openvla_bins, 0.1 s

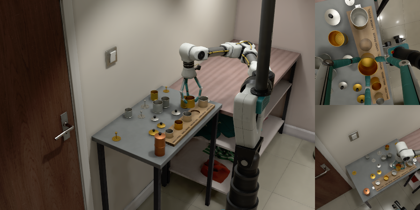R 184 -30 2224, 7 89 46, 22 44 -87, 48, tips 0 -29 198, 27 16 199, -26 16 199. Base. Camera 1223, 0 -86 -51

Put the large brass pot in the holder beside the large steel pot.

133 134 138 127 129 128 48 128 128 128 128 128 128 128 128 128 128 128 128
